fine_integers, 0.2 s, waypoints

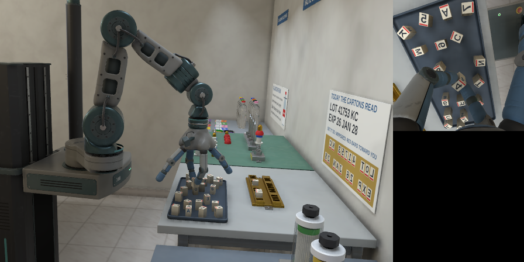R 431 -33 80, 0 0 -100, -56 83 0, 13, tips 0 -15 158, 119 0 142, 0 17 158, -119 0 142. Base. Camera 570 -1082 437, -13 97 -19, 99 14 5
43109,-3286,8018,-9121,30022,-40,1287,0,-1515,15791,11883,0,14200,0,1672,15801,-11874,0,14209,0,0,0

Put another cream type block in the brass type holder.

47926,-1149,8166,-7692,30477,7,0,0,-1309,15705,11880,0,14209,0,1361,15672,-11876,0,14212,-1,0,5
